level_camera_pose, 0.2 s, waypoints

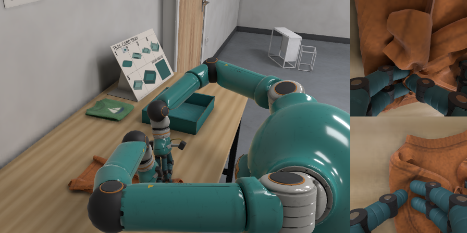R -2 727 878, 16 94 -30, -34 -23 -91, 2, tips 0 -10 145, 12 10 147, -12 10 146. L -27 724 787, 28 95 17, 23 -23 95, 0, tips 0 5 142, 12 -7 145, -12 -5 144. Base. Camera 1548, 2 48 87, 100 -3 0
R499682469516594470466477409002t500500500i500500500m500500500 L493681447528595517523477595000t500500500i500500500m500500500 B500500500

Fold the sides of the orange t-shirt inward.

R500682469516594470466477409003t500499501 L494682446528595516523477595000t500478485i500520489m500518490
